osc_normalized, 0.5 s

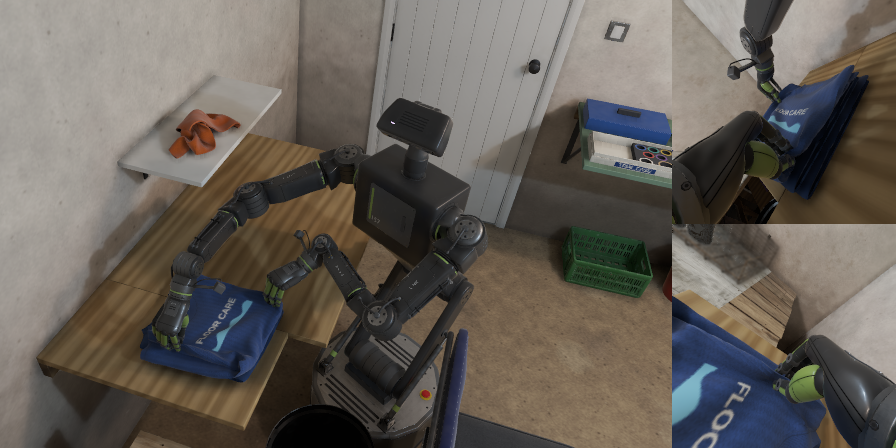R 705 -197 77, 9 5 -99, 89 44 10, 0, tips 16 36 125, 22 52 126, 3 50 126, -12 46 120, -28 49 109. L 409 -160 80, 38 -8 -92, -90 18 -39, 0, tips 15 -37 125, 22 -52 126, 3 -52 126, -13 -48 122, -28 -49 109. Base. Camera 1115 699 1327, -57 -51 -65, -71 70 7

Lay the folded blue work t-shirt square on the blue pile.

[-0.003, -0.015, -0.037, 0.000, 0.000, 0.000, 1.00, 0.000, 0.000, 0.000, 0.000, 0.000, 0.000, 0.000, 0.000, 0.000, 0.000, 0.000, 0.000, 0.000, 0.000, 0.000, 0.004, -0.003, -0.051, 0.000, 0.000, 0.000, 1.00, 0.000, 0.000, 0.000, 0.000, 0.000, 0.000, 0.000, 0.000, 0.000, 0.000, 0.000, 0.000, 0.000, 0.000, 0.000, 0.000, 0.000, 0.000]
